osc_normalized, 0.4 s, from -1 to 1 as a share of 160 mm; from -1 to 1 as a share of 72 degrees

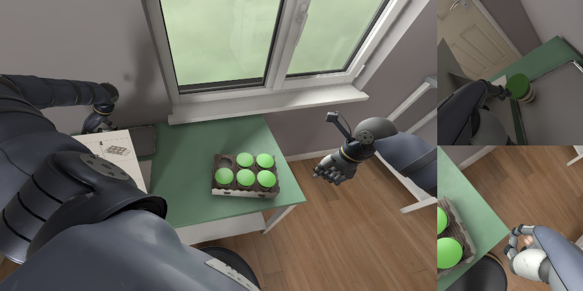R 501 -61 938, -55 32 -77, 66 -39 -64, 0, tips 33 78 95, 29 109 121, 5 40 64, -10 37 59, -22 38 54. L 225 749 885, 0 0 -100, 82 -57 0, 96, tips 15 9 124, 24 -102 126, 6 -104 125, -10 -40 66, -21 -39 60. Head 36 52. Camera 111 44 1438, 50 36 -78, 58 -81 0

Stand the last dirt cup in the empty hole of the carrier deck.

[0.000, 0.001, 0.000, 0.000, 0.000, 0.000, 1.00, 0.000, 0.000, 0.000, 0.000, 0.000, 0.000, 0.000, 0.000, 0.000, 0.000, 0.000, 0.000, 0.000, 0.000, 0.000, -0.419, 0.376, -0.067, 0.001, -0.002, 0.119, -1.00, 0.000, 0.000, 0.000, 0.000, 0.000, 0.000, 0.000, 0.000, 0.000, 0.000, 0.000, 0.000, 0.000, 0.000, 0.000, 0.000, 0.000]
